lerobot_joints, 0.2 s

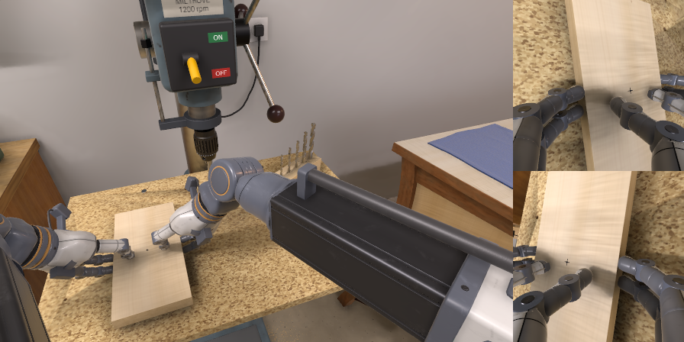R joints -26 87 169 21 -54 100, 667 208 944, 36 49 -80, 23 -87 -43, 26, tips 0 -15 144, 12 28 147, -12 28 148. L joints 26 87 157 36 -79 55, 663 313 946, 38 -46 -80, -17 -89 43, 27, tips 0 21 146, 12 -23 148, -12 -23 148. Torso joints 664. Camera 229 169 1401, 78 -25 -57, -32 -95 -2
{"right_j1.pos": -26.0, "right_j2.pos": 86.7, "right_j3.pos": 168.8, "right_j4.pos": 20.6, "right_j5.pos": -54.4, "right_j6.pos": 100.4, "right_grip.pos": 21, "right_thumb_x.pos": 0.0, "right_thumb_y.pos": -14.9, "right_thumb_z.pos": 143.6, "right_index_x.pos": 11.5, "right_index_y.pos": 28.3, "right_index_z.pos": 147.3, "right_middle_x.pos": -11.5, "right_middle_y.pos": 27.9, "right_middle_z.pos": 147.6, "left_j1.pos": 26.1, "left_j2.pos": 87.0, "left_j3.pos": 157.4, "left_j4.pos": 36.2, "left_j5.pos": -79.2, "left_j6.pos": 54.8, "left_grip.pos": 21, "left_thumb_x.pos": 0.0, "left_thumb_y.pos": 20.9, "left_thumb_z.pos": 146.0, "left_index_x.pos": 11.5, "left_index_y.pos": -22.6, "left_index_z.pos": 147.6, "left_middle_x.pos": -11.5, "left_middle_y.pos": -23.2, "left_middle_z.pos": 148.2, "t1.pos": 663.8}

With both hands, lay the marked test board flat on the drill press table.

{"right_j1.pos": -23.2, "right_j2.pos": 86.7, "right_j3.pos": 148.9, "right_j4.pos": 22.9, "right_j5.pos": -55.4, "right_j6.pos": 97.2, "right_grip.pos": 9, "right_thumb_x.pos": 0.0, "right_thumb_y.pos": -15.0, "right_thumb_z.pos": 143.8, "right_index_x.pos": 11.5, "right_index_y.pos": 17.4, "right_index_z.pos": 145.0, "right_middle_x.pos": -11.5, "right_middle_y.pos": 17.0, "right_middle_z.pos": 145.5, "left_j1.pos": 22.5, "left_j2.pos": 86.9, "left_j3.pos": 138.2, "left_j4.pos": 36.6, "left_j5.pos": -78.0, "left_j6.pos": 57.1, "left_grip.pos": 8, "left_thumb_x.pos": 0.0, "left_thumb_y.pos": 21.1, "left_thumb_z.pos": 146.0, "left_index_x.pos": 11.5, "left_index_y.pos": -8.6, "left_index_z.pos": 143.6, "left_middle_x.pos": -11.5, "left_middle_y.pos": -8.4, "left_middle_z.pos": 143.3, "t1.pos": 664.2}
